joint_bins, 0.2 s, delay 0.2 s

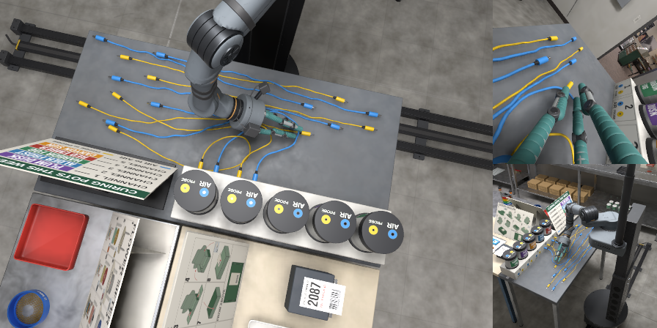R joints -37 73 104 72 -111 -74 115, 430 159 49, -5 87 -49, -2 49 87, 24. Torso joints 949. Base. Camera 773 46 1058, -20 -1 -98, -19 98 3

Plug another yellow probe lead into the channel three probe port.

128 128 128 128 128 128 128 47 128 128 128 128
